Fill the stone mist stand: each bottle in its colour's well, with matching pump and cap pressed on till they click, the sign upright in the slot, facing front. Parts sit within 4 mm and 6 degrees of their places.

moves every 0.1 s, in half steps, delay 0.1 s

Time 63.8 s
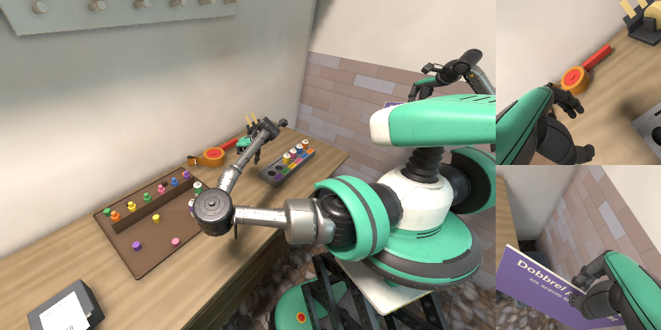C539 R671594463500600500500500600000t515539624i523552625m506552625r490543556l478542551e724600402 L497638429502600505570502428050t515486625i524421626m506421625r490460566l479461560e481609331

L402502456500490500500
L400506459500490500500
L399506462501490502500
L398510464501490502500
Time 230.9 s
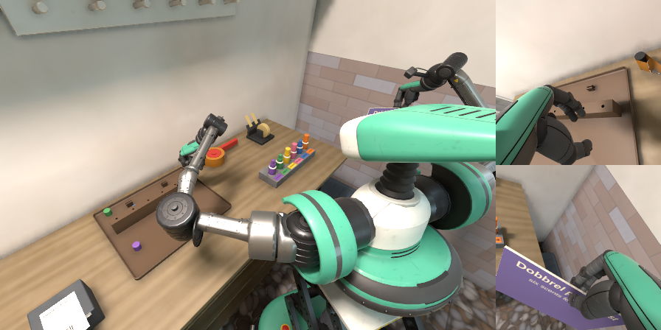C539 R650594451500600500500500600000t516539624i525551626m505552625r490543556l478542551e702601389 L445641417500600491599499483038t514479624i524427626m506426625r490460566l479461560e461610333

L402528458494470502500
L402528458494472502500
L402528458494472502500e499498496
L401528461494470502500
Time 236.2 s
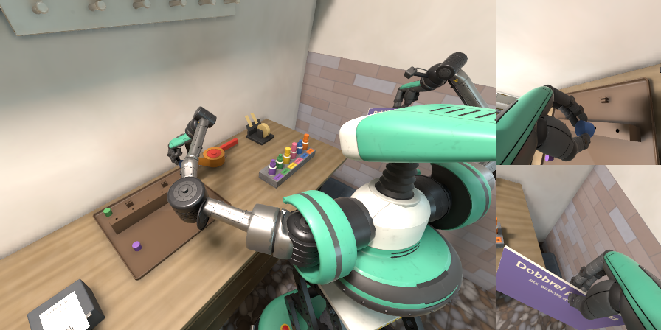C539 R650594451500600500500500600000t516539624i525551626m505552625r490543556l478542551e702601389 L441637428494598481598502481017t515470624i524438625m506437625r490457556l478458551e466609349

L600490554501532497500e517492534
L599490552502530499500
L599490552500530500500
L601494551499532498500
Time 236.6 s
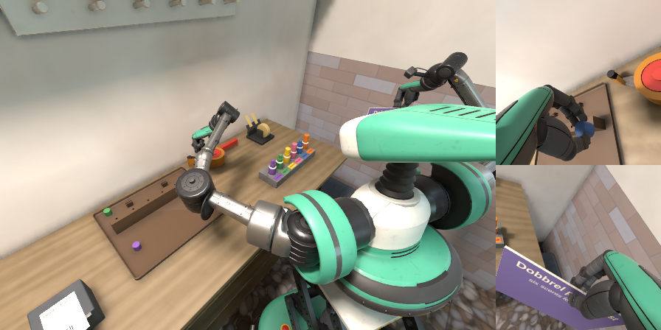C539 R650594451500600500500500600000t516539624i525551626m505552625r490543556l478542551e702600389 L462635440490598483591502459017t515470624i524438625m507437625r490457556l478458551e470608358

L601494551499532498500
L600496549500530500500e529494541
L600496547502530499500e535490545
L602496547501532497500e536494542
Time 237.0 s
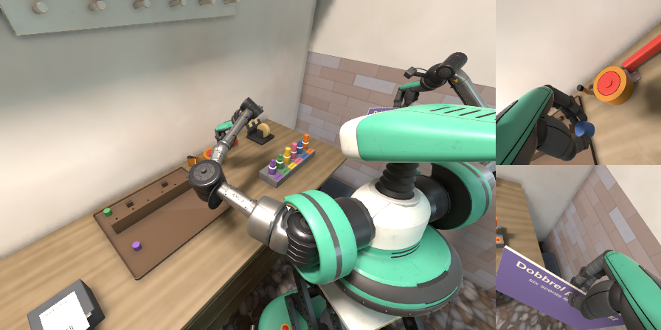C539 R650594451501600500500500600000t516539624i525551626m505552625r490543556l478542551e702601389 L484634451486598485579502439017t515470624i524438625m507437625r490457556l478458551e477607367

L602494547499532498500e541496543
L602498547500530500500e546498545
L603498546502530499500t502483494m499507497e550496544
L603500544502530499500e550496539
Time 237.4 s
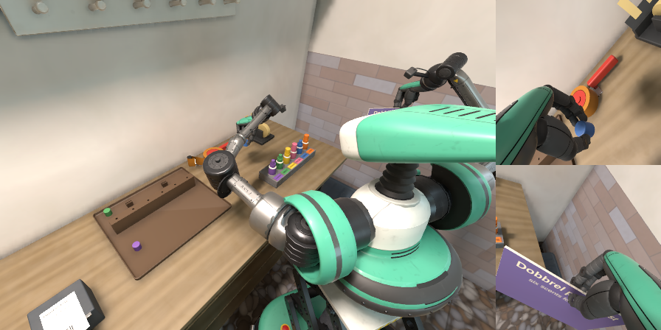C539 R650594451500600500500500600000t516539624i525551626m505552625r490543556l478542551e702601389 L506633461484598488563501422017t515470624i524438625m507437625r490457556l478458551e487606377

L604500542502532499500t502481494i498510497m499508497e555496540
L604500542500532500500t502480493i498512496m500509496e558496537
L604500542499532498500t502479493m500510496e561496535
L604502542501530497500e565498532
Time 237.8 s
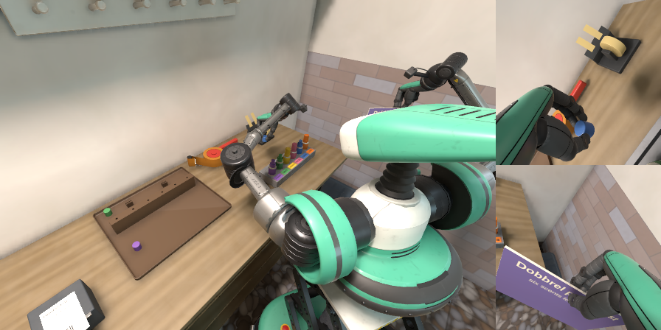C539 R650594451501600500500500600000t516539624i525551626m505552625r490543556l478542551e702601389 L531634471481598492541501409017t515469624i524438626m506437625r490457556l478458551e500605385

L605502539502530499500e564498526
L604504537502532499500e568498525
L606508535502528499500e576496524
L605512533502518499500e585482519
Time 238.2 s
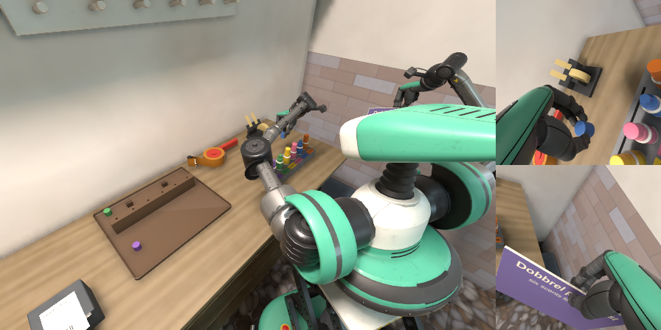C539 R650594451501600500500500600000t516539624i525551626m505552625r490543556l478542551e702600389 L550635479481598496522500402017t515469624i524438626m506438625r490457556l478458551e515604391

L590522527502510499500e579476512
L564530518e557490505
L533528509e530504502
L511514502
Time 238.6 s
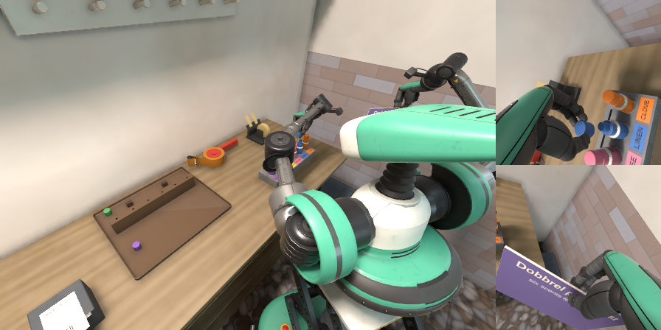C539 R650594451500600500500500600000t516539624i525551626m505552625r490543556l478542551e702600389 L568640484480598498516501401017t515469624i524438626m506438625r490457556l478458551e529601393

hold
Lt501485496i498509497m500506498
hold
L502500499502502499500
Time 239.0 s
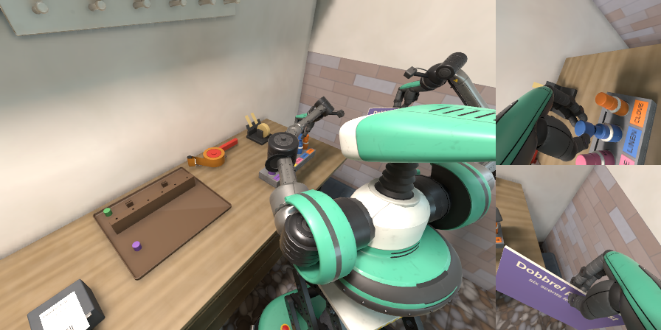C539 R650594451500600500500500600000t516539624i525551626m505552625r490543556l478542551e702601389 L568641484481598498516501401017t515470624i524438626m506437625r490457556l478458551e529602393

L501502497504502499500
L501504497506500498500
L501504497508498497500
L501502497508500497500
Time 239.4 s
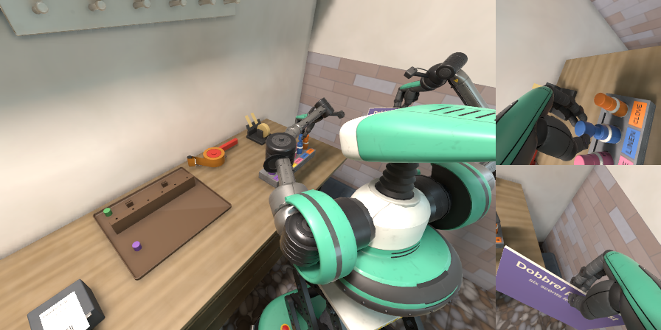C539 R650594451500600500500500600000t516539624i525551626m505552625r490543556l478542551e702601389 L569641484482598501515504401017t515470624i524438626m506437625r490457556l478458551e526603392

L503502497506500498500
L499504498504500499500
L497504499
L496504501
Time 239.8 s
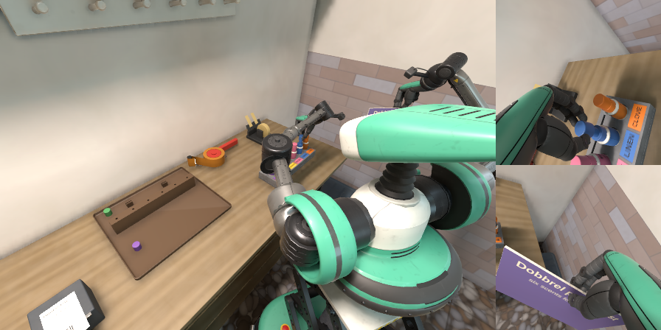C539 R650594451500600500500500600000t516539624i525551626m505552625r490543556l478542551e702601389 L569642483483598505515508402017t515470624i524438626m506437625r490457556l478458551e524603392

L496504501
L498504501
L498506501
hold
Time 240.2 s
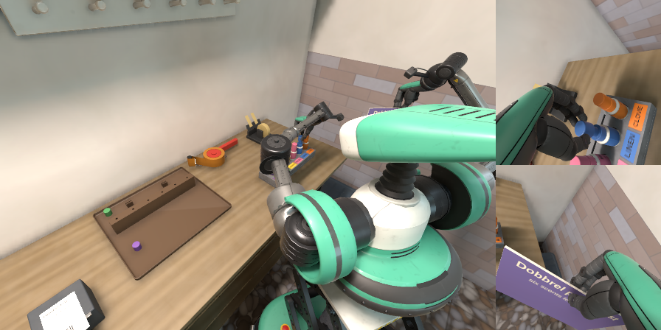C539 R650594451500600500500500600000t516539624i525551626m505552625r490543556l478542551e702601389 L568643484483598505515508401017t515470624i524438626m506437625r490457556l478458551e523604392

hold
hold
L501506497
L501514497
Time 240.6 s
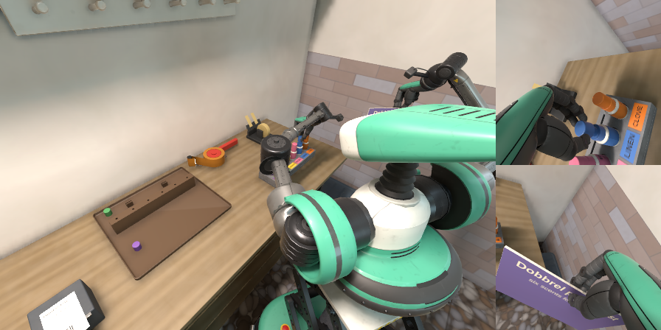C539 R650594451500600500500500600000t516539624i525551626m505552625r490543556l478542551e702601389 L568644484483598505515508401017t515470624i524438626m506437625r490457556l478458551e523604392

L502520499
L500518500
L501518497
L501518497t502484495m500507497
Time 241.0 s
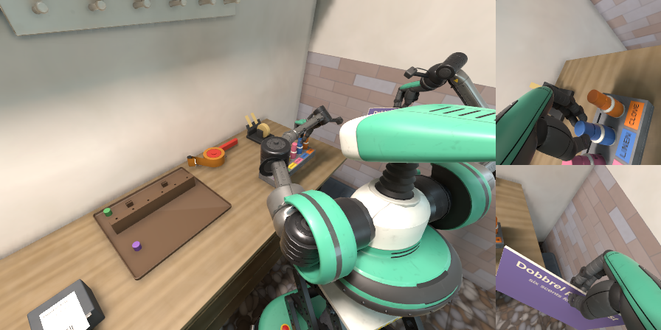C539 R650594450500600500500500600000t516539624i525551626m505552625r490543556l478542551e702601389 L569647484483598506515508402017t514470624i524438625m506437625r490457556l478458551e523606392

L500518500500500500500t503481494i498510497m500508497
Lt503479493i498512496m500509496
Lt504479492m500510496
hold
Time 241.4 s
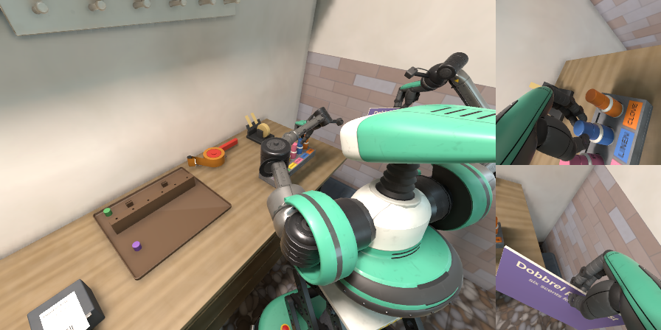C539 R650594450500600500500500600000t516539624i525551626m505552625r490543556l478542551e702601389 L569648483483598506515509402016t514469624i524438625m506437625r490457556l478458551e523606392

L498512501t503484495i498509497m500507497
L498506501t501495499i499503499m500503499
L498502501t500501500i500499500m500499500
L498500501t500501500i500499500m500499500
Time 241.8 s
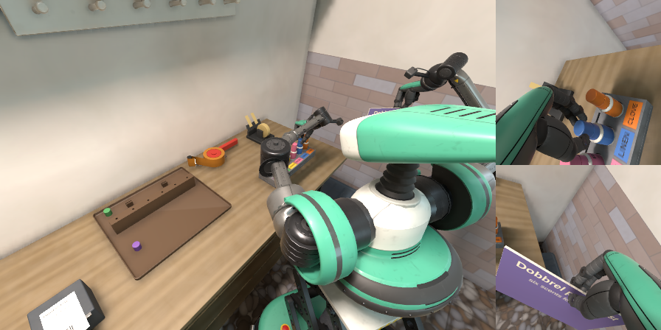C539 R650594451500600500500500600000t516539624i525551626m505552625r490543556l478542551e702601389 L569648484483598506515508402019t514471624i524437626m506436625r490457556l478458551e523606392

Lt500501500i500498500m500498500
Lt500502500i500498500m500498500
Li500498500m500498500
L499496498t500503500i500498500m500498500
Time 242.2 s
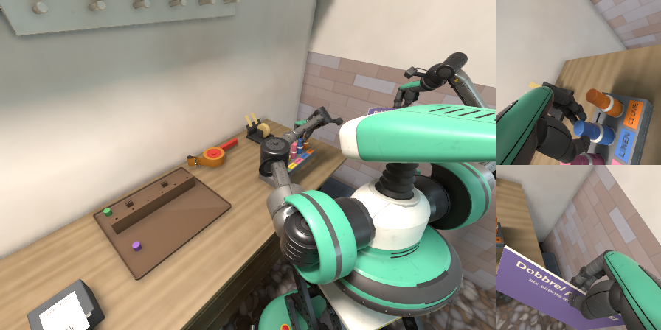C539 R650594451500600500500500600000t516539624i525551626m505552625r490543556l478542551e702601389 L569648484483598506515508402024t514473624i524435626m506434625r490457556l478458551e523606392

L492474496t500508500i500491500m500492500r500501502l500501501
L482452492t501507501m500493500r500502506l501502505
L451450477502494499500r500501505l500502504e449472488
L421458462504488499500r500501503l501501506e418476478
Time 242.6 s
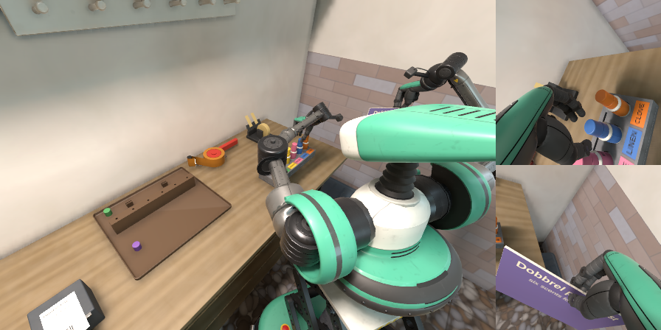C539 R650594451500600500500500600000t516539624i525551626m505552625r490543556l478542551e702601389 L564640481483598506517509402038t515480624i524427626m506427625r490459560l479460554e518603391

L401470455503480497500r500502503e406486470
L398480451504474494500r500502504l501500504e412496468
L398486451505472496500r500501503l500500502e416500462
L398488451505472496500r500500502e421500456
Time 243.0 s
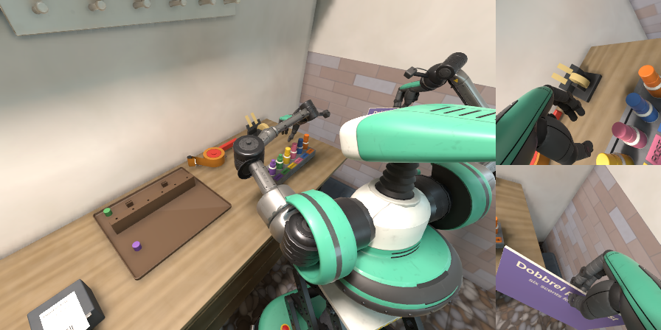C539 R650594451500600500500500600000t516539624i525551626m505552625r490543556l478542551e702601389 L540635470485599508536513407039t515480625i524426626m506426625r490461565l479461559e498601384

L397490450505472496500r500499501e426500452
L395494450505470496500r500499501e431502448
L395496450505470496500e436504446
L396496452505472496500e439506443
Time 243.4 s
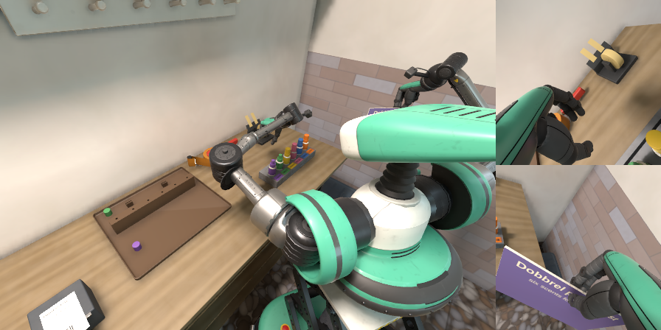C539 R650594451500600500500500600000t516539624i525551626m505552625r490543556l478542551e702600389 L518633460487599510555516418039t515480625i524426626m506426625r490460566l479461559e483601373

L397498450505472496500e442506438
L397498450504472494500e448506438
L398496451505472496500e454506436
L398498451505472496500e461506438
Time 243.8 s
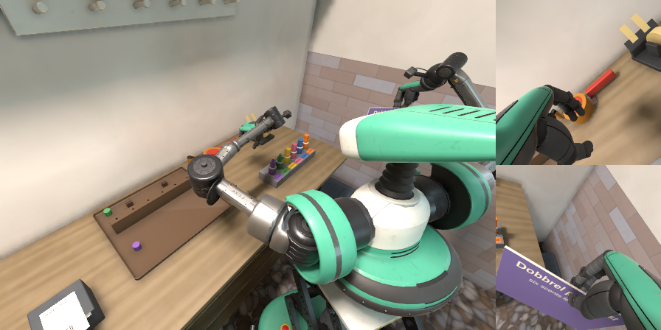C539 R650594451500600500500500600000t516539624i525551626m505552625r490543556l478542551e702601389 L497633450488599512571517431039t515480625i524426626m506426625r490460566l479461559e471603359

L398498451507472495500e464506434
L397502450507472495500e468506435
L398502451505472496500
Rt503522490i495487494 L398502451505472496500
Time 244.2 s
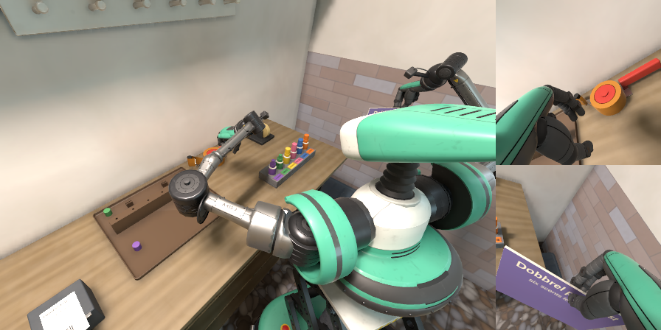C539 R650594451500600500500500600000t516539624i525551626m505552625r490543556l478542551e702601389 L477633441489598514582517446039t515480625i524426626m506426625r490460566l479461559e464604345

L398502451505472496500
L400502451507472495500
Ri499489495m500492496 L400502451507472495500
L398504451505472496500e491496446
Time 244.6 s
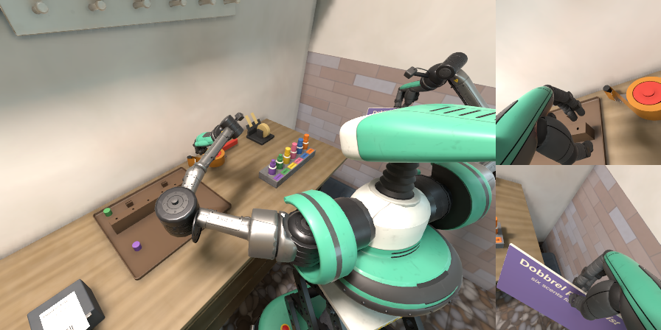C539 R650594451500600500500500600000t515539624i521552626m505552625r490543556l478542551e702601389 L456634431490598517592516465039t515480625i524426626m506426625r490460566l479461559e460606332

L398504451505472496500e494496453
L400504451508470497500
Rt503521491i498487494 L400508451508470497500
L398506453507472495500
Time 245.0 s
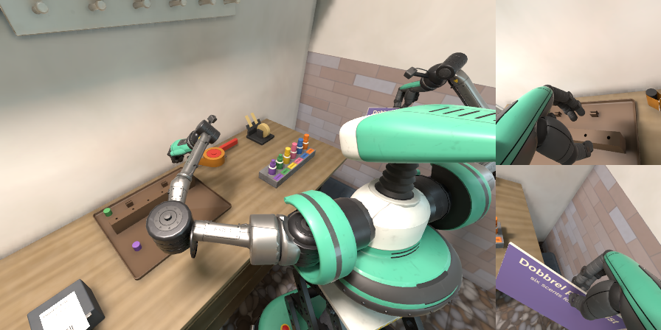C539 R650594451500600500500500600000t515539624i524552626m506552625r490543556l478542551e702601389 L434635420489597519598514486039t515480625i524426626m506426625r490460566l479461559e459607322

L398510451507472495500
L400510451508472497500
L400512451506472498500
Ri495487495 L400514451507472495500
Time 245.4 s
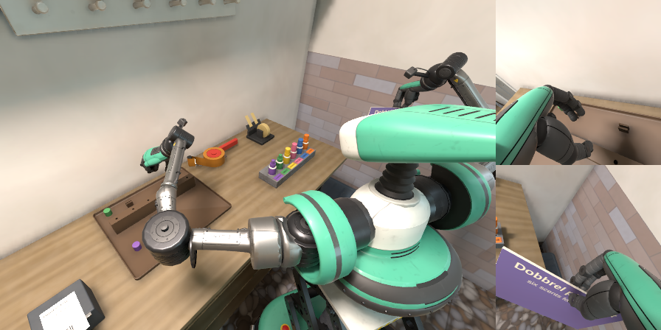C539 R650594451500600500500500600000t516539624i526551625m506553626r490543556l478542551e702601389 L412637410488597522599511507039t515480625i524426626m506426625r490460566l479461559e459608318

L400518453507470495500
L400520453508470497500e499496509
L403522454508472497500
L403526454508472497500
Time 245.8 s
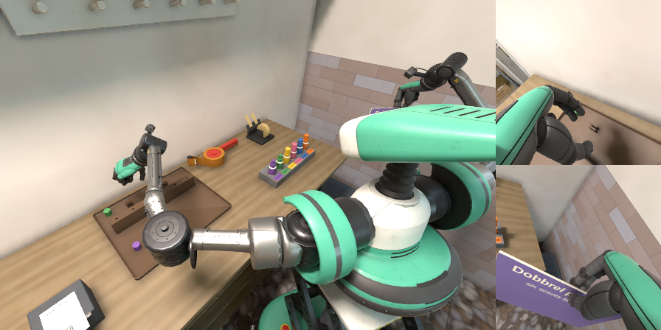C539 R650594451500600500500500600000t515539624i526550625m506553626r490543556l478542551e702600389 L390642400487596524596506528039t515480625i524426626m506426625r490460566l479461559e459607319

L405538453505472496500
L409544458506476498500
L419560463504486499500
Rt504522491i494488494m499490494 L434572468501494502500
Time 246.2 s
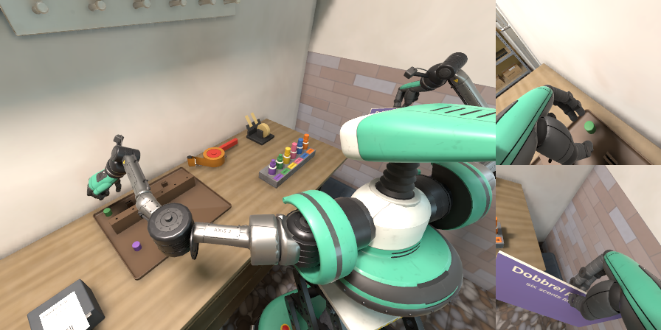C539 R650594451500600500500500600000t515539624i526550625m506553626r490543556l478542551e702600389 L371652391486596526590501544039t515480625i524426626m506426625r490460566l479461559e460610327

L459574481
L482564492
Ri496489495 L496538499500500500500
hold
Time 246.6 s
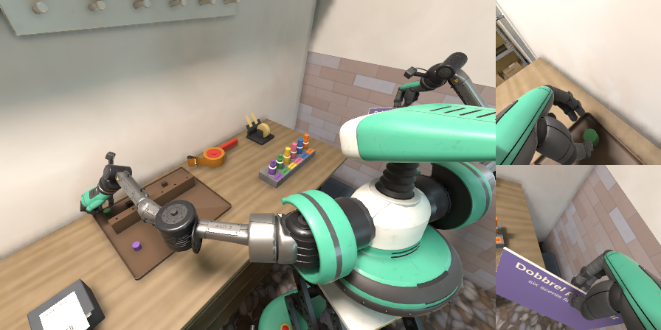C539 R650594451500600500500500600000t515539624i523551625m505552625r490543556l478542551e702600389 L365665388485596525590502545039t515480625i524426626m506426625r490460566l479461559e461614331

hold
hold
L502508499t500497500i500503500m500502500
L503516501t500495499i500502500m500501500
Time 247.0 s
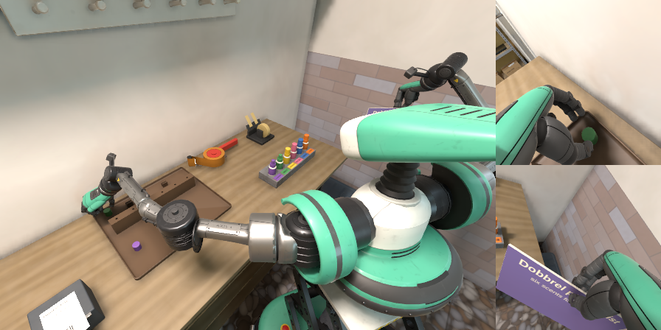C539 R650594451500600500500500600000t515539624i522552626m505552625r490543556l478542551e702600389 L365665388485596525590502545038t515480625i524427626m506427625r490460566l479461559e461614332

L503518503t501488498i499506499m500505499r500500498l500500499
L504518505t500496500i500505500m500504500r500500501l500500501
L503520503t500498500i500505500m500504500r500500501l500500501
L500522500t500499501i500504501m500504501
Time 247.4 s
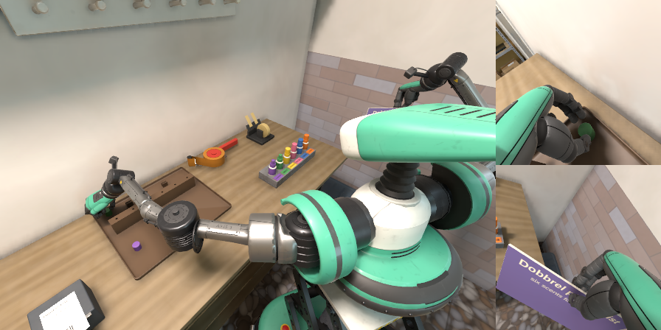C539 R650594451500600500500500600000t515539624i522552626m505552625r490543556l478542551e702600389 L366669389485596525590502544026t515473624i524433625m506431625r490460566l478461560e461616332

L500516500t500497500i500505500m500504500
Li500506500m500505500
Lt500501500i500502499m500505500
Lm500505500
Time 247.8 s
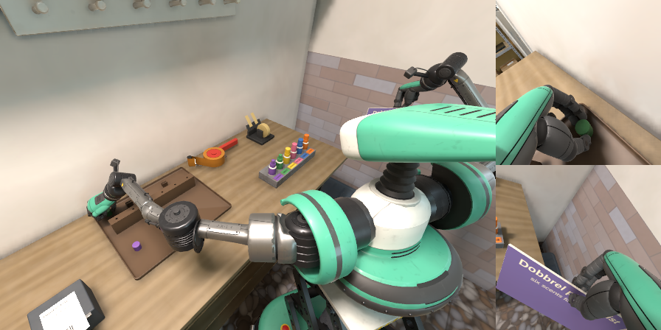C539 R650594451500600500500500600000t515539624i522552626m505552625r490543556l478542551e702600389 L366672389485596525589502545021t515472624i524436626m506437625r490460566l478461560e461617333

Lm500505500
Lm500505500
Rt503522491i498488495m500492496 Lt500492499i499503500m500502499r500500499l501500499
Lt501483495i499507498m500505497r500500497l501500497
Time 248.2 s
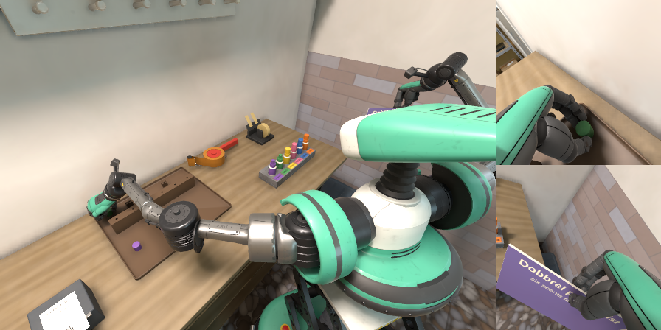C539 R650594451500600500500500600000t515539624i522552626m505552625r490543556l478542551e702600389 L366671389485596525590502545019t515472625i524437625m506440626r490460566l479461560e461617333

L500496500t502475492i499510497m499508495
L502474499i499511496m499510495r500500497l501500497
L508446499t501485496i499509498m500509497r500500497l501500498e494474477
L526424501500502500500r500500497l500500498
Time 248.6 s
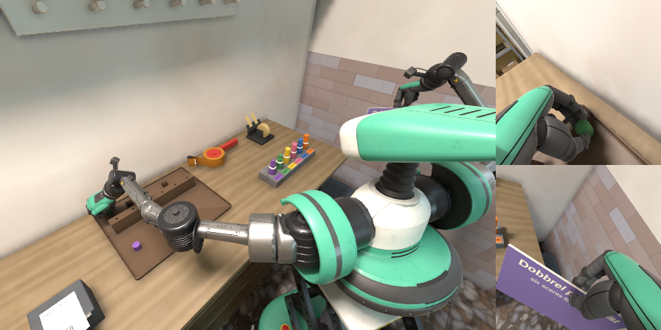C539 R650594451501600500500500600000t515539624i522552626m506552625r490543556l478542551e702601389 L367666389485596525590502544017t515470624i524437625m506440625r490460562l479461556e460614331

L549418506500506500500r500500497l500500498
L572426511500514500500t502483495i498509497m499509496r500500497l500500498
L588440515500522500500t502481494i498510497m499510495l500499498
L596454519501526497500t502478493i498511496r500499498l500499498
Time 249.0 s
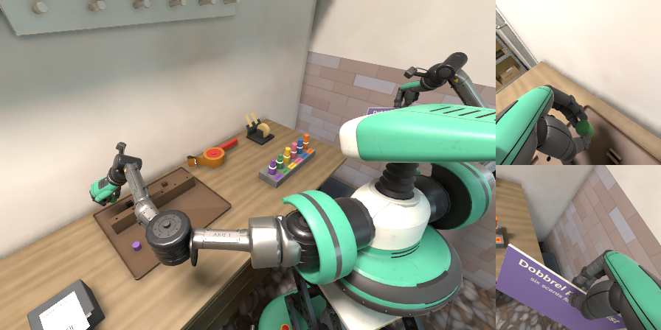C539 R650594451500600500500500600000t515539624i522552626m506552625r490543556l478542551e702601389 L381651391487596526593503536017t515471624i524438625m506440626r490460559l479460554e459609316

L602464523501528497500t502477492m500511494r500499498l500499498
L605470526499528498500
L606476528499528498500r499499499l500499499
L604480529499528498500
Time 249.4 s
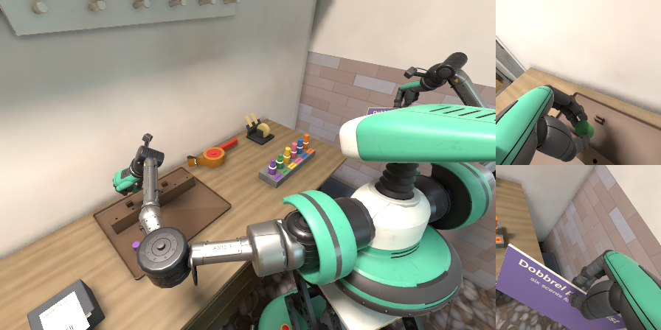C539 R650594451500600500500500600000t515539624i522552626m506552625r490543556l478542551e702601389 L403644397492596529599503517016t514470624i525438625m507440625r490459557l478459552e460608306

L604482529499528498500
L604484531499526498500t504478492r500498499
L606486535501526497500
L606490535499526498500
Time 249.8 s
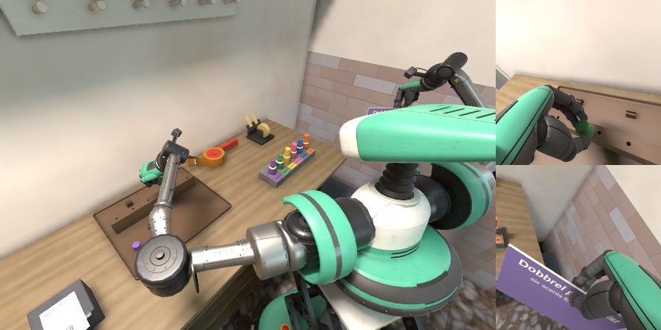C539 R650594451500600500500500600000t515539624i522552626m506552625r490543556l478542551e702601389 L428641404499596530600503495016t515470624i525438625m507440625r490457556l478458551e461607303

L604490535499528498500
Rt502521491 L604490537499528498500
L604492537499526498500
L603492538501526497500t502482495i497510497m498510496l500500499
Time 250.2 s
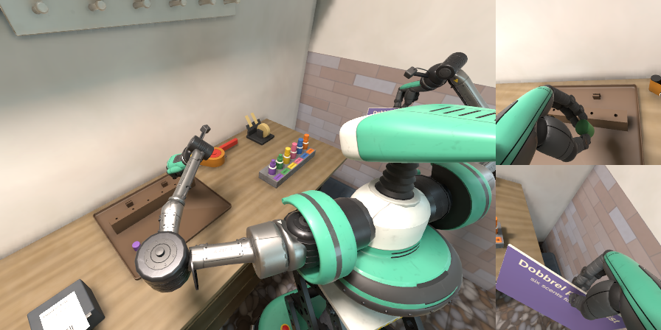C539 R650594451500600500500500600000t515539624i522552626m506552625r490543556l478542551e702601389 L447639411504596529598503478016t516470624i525438625m507440625r490457556l478458551e460608307

L603492538501526497500t503480494m498511495e492494532
L601494538499526498500t502482494m499510495
L601492540500526500500t502485495i499509497m500508496
L601496540500526500500t501485496
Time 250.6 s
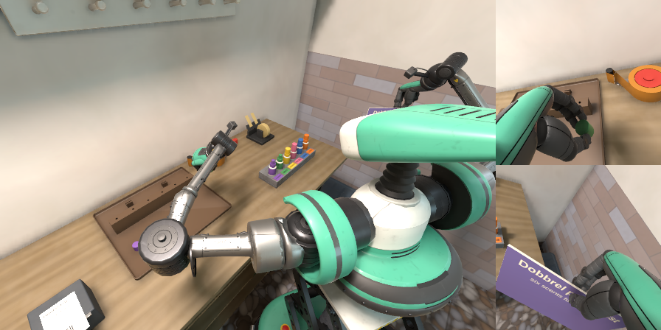C539 R650594451500600500500500600000t515539624i522552626m506552625r490543556l478542551e702601389 L470638419509596528592502460017t516470624i524437625m506440625r490457556l478458551e459607316

L600496541500526500500
L600496543499526498500t501482495i498509497
L601496545499526498500t501484495i498508497m500507497e505494568
L599496545501526497500t502483495
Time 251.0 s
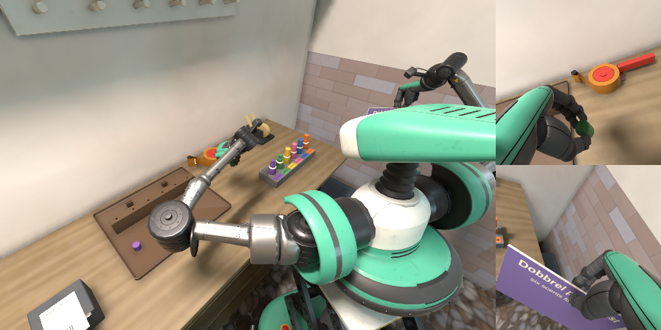C539 R650594451501600500500500600000t515539624i522552626m506552625r490543556l478542551e702600389 L491637428515596525582502443017t516471624i524438625m506440625r490457556l478458551e460607330

L599496545502526499500t502480494i499509497m500509496
L599498545500526500500t501484496i499508498m500507497
L598498548500526500500e526496578
L597500551502526499500t501482494i498509497m499509496e531494576
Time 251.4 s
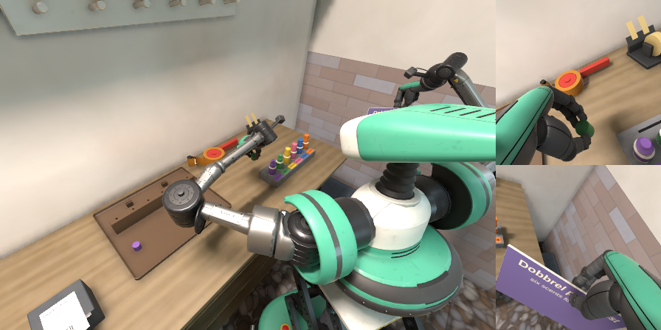C539 R650594451501600500500500600000t515539624i522552626m506552625r490543556l478542551e702600389 L513636438519596521570502429017t516471624i524438625m506440625r490457556l478458551e464607347

L597500551502524499500t501483495m499508496e535498575
L595504551501518497500t502481494i498510497m500509496e542500576
L588508551501512497500t502479493i498511496m500510495e548500574
L568518542500506500500t502478492i498512496
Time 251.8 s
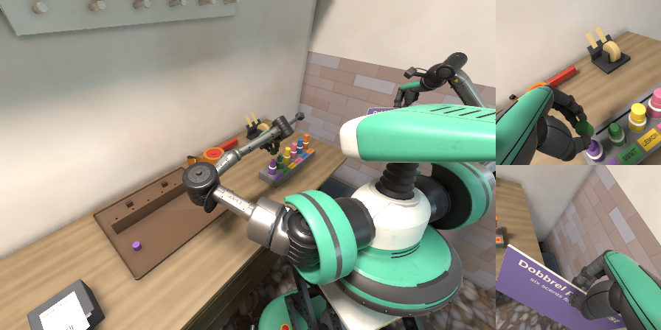C539 R650594451501600500500500600000t515539624i522552626m506552625r490543556l478542551e702601389 L533637449522596519559502420017t515470624i523438625m506440625r490457556l478458551e473606363

L544526527m499511495
L519520512502500499500
Lt501485496i499508498m500508497
hold
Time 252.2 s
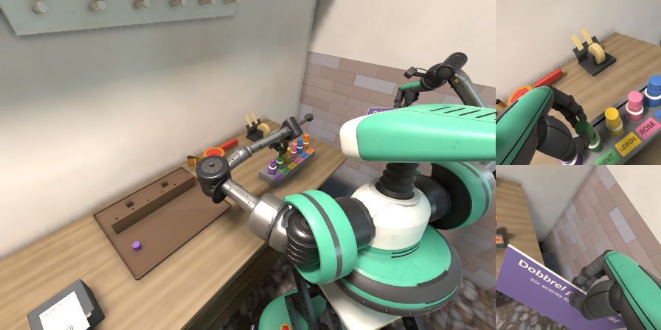C539 R650594451500600500500500600000t515539624i522552626m506552625r490543556l478542551e702601389 L539641453522596519559502419017t515470624i523437625m506440625r490457556l478458551e478608368

hold
L500500500499500504500
L502502499498500507500
L502502499499500509500
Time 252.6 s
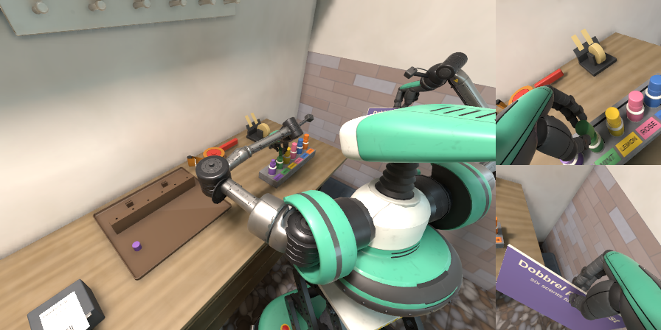C539 R650594451500600500500500600000t515539624i522552626m506552625r490543556l478542551e702601389 L539641453520596518559503419017t515471624i524438625m506440625r490457556l478458551e478607369

L499502498497500510500
L499502498497500510500
L502504499498500507500
L500504500499500504500
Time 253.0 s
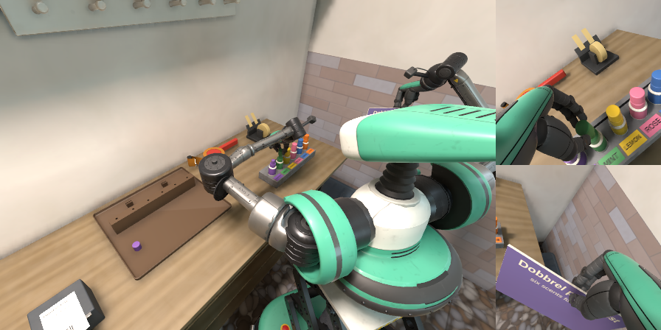C539 R650594451500600500500500600000t515539624i522552626m506552625r490543556l478542551e702601389 L539642452514598517558506419017t515471624i524438625m506440625r490457556l478458551e480606370

L498504501
hold
L498504501
L498504501
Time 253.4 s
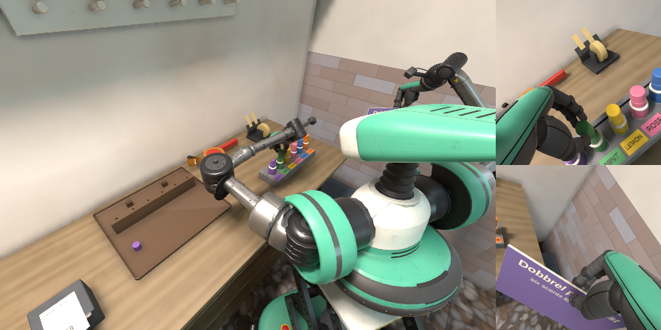C539 R650594451500600500500500600000t515539624i522552626m506552625r490543556l478542551e702601389 L539643453513598517558506419017t515471624i524438625m506440625r490457556l478458551e480607371

L500506500
hold
hold
hold
